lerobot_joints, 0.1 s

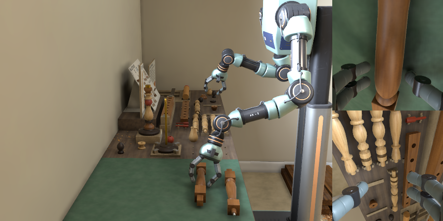R joints -21 7 133 -16 -93 6, 361 -334 201, 31 -35 -88, 94 -4 35, 53, tips 0 -36 145, 12 34 146, -12 34 146. L joints -5 27 79 7 -55 5, 451 499 28, 34 33 -88, -94 4 -34, 47, tips 0 33 145, 12 -32 146, -12 -32 146. Torso joints 822. Base. Camera 501 1865 681, 6 -96 -26, -100 -6 -1
{"right_j1.pos": -21.3, "right_j2.pos": 6.6, "right_j3.pos": 132.8, "right_j4.pos": -15.6, "right_j5.pos": -93.0, "right_j6.pos": 5.8, "right_grip.pos": 42, "right_thumb_x.pos": 0.0, "right_thumb_y.pos": -36.1, "right_thumb_z.pos": 145.4, "right_index_x.pos": 11.5, "right_index_y.pos": 34.5, "right_index_z.pos": 146.4, "right_middle_x.pos": -11.5, "right_middle_y.pos": 34.5, "right_middle_z.pos": 146.4, "left_j1.pos": -4.9, "left_j2.pos": 26.8, "left_j3.pos": 79.1, "left_j4.pos": 6.5, "left_j5.pos": -54.8, "left_j6.pos": 5.1, "left_grip.pos": 37, "left_thumb_x.pos": 0.0, "left_thumb_y.pos": 32.7, "left_thumb_z.pos": 145.2, "left_index_x.pos": 11.5, "left_index_y.pos": -31.7, "left_index_z.pos": 146.4, "left_middle_x.pos": -11.5, "left_middle_y.pos": -31.7, "left_middle_z.pos": 146.4, "t1.pos": 821.8, "forward.pos": 0.0, "left.pos": 0.0, "turn_left.pos": 0.0}

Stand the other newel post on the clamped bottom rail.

{"right_j1.pos": -21.3, "right_j2.pos": 6.4, "right_j3.pos": 132.7, "right_j4.pos": -15.7, "right_j5.pos": -93.1, "right_j6.pos": 5.7, "right_grip.pos": 43, "right_thumb_x.pos": 0.0, "right_thumb_y.pos": -36.3, "right_thumb_z.pos": 145.4, "right_index_x.pos": 11.5, "right_index_y.pos": 34.8, "right_index_z.pos": 146.4, "right_middle_x.pos": -11.5, "right_middle_y.pos": 34.8, "right_middle_z.pos": 146.4, "left_j1.pos": -4.8, "left_j2.pos": 26.6, "left_j3.pos": 78.6, "left_j4.pos": 6.4, "left_j5.pos": -54.5, "left_j6.pos": 5.0, "left_grip.pos": 31, "left_thumb_x.pos": 0.0, "left_thumb_y.pos": 28.4, "left_thumb_z.pos": 145.2, "left_index_x.pos": 11.5, "left_index_y.pos": -26.8, "left_index_z.pos": 146.4, "left_middle_x.pos": -11.5, "left_middle_y.pos": -26.8, "left_middle_z.pos": 146.4, "t1.pos": 821.7, "forward.pos": 0.0, "left.pos": 0.0, "turn_left.pos": 0.0}
